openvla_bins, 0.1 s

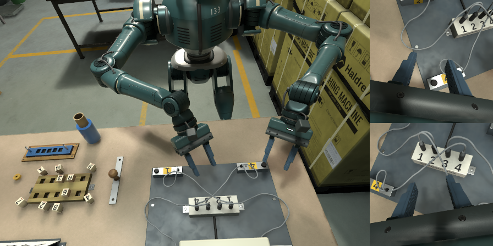R 58 132 649, 40 89 22, -85 45 -28, 50. L 268 114 634, -25 94 25, -88 -33 35, 50. Base. Camera 1493, -9 -65 -76

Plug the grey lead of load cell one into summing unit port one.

done
